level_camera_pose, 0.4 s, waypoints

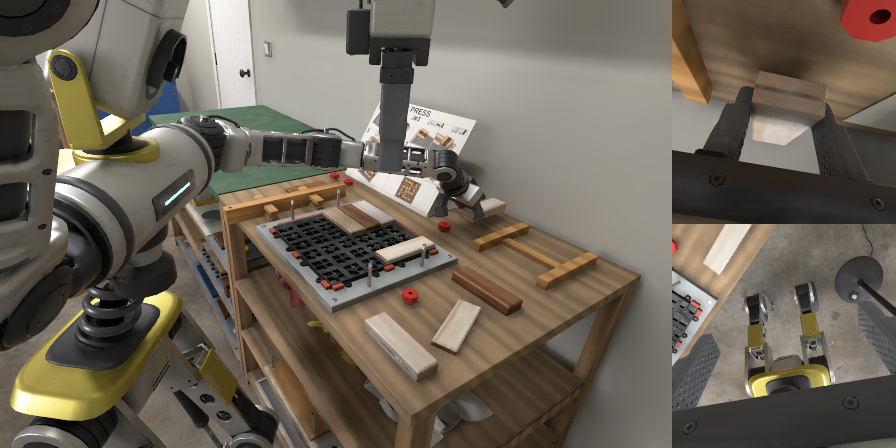R 55 106 390, 0 100 0, -10 0 -99, 110. L 378 462 967, 56 74 37, -56 0 83, 46. Base. Camera 1364, 1 46 89, 100 -2 0
R514527347500600500490500401110 L594615492556574537444500583046 B500500500

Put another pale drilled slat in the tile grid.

R514526347 L587612485544574550424500565032
